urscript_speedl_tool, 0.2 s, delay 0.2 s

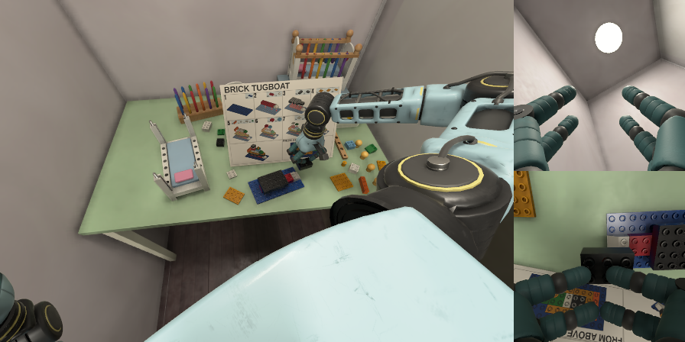R 168 567 415, 1 100 1, -94 1 -34, 12, tips 19 -15 109, 19 14 109, -19 8 105, -19 -8 105. L -315 169 9, 15 -95 27, 81 27 52, 46, tips 19 31 131, 19 -32 131, -19 -31 131, -19 31 131. Base. Head -34 57. Camera 659, 0 84 54, 100 0 0

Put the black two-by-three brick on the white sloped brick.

speedl(in_tool([0.001, 0.022, 0.063, -0.03, 0.01, -0.02]), a=5) # right
rq_move(255) # right
set_thumb([0.000, 0.000, 0.000]) # right
set_index([0.000, 0.000, 0.000]) # right
set_middle([0.000, 0.000, 0.000]) # right
set_ring([0.000, 0.000, 0.000]) # right
speedl(in_tool([0.000, 0.000, 0.000, 0.00, 0.00, 0.00]), a=5) # left
rq_move(149) # left
set_thumb([0.000, 0.000, 0.000]) # left
set_index([0.000, 0.000, 0.000]) # left
set_middle([0.000, 0.000, 0.000]) # left
set_ring([0.000, 0.000, 0.000]) # left
set_base([0.000, 0.000, 0.00])
set_head([0.00, 0.00])
